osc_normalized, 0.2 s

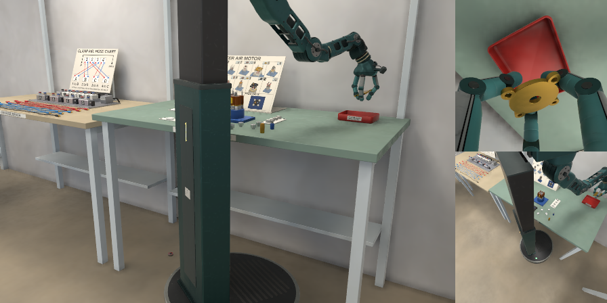R 662 51 952, 0 0 -100, -89 46 0, 28, tips 0 -22 152, 20 12 152, -19 11 152. Base. Camera -620 -1184 1166, 44 86 -26, 89 -45 0

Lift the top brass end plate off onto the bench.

[0.000, 0.000, 0.000, 0.000, 0.000, 0.000, 0.63, 0.000, 0.000, 0.000, 0.000, 0.000, 0.000, 0.000, 0.000, 0.000, 0.000, 0.000, 0.000]
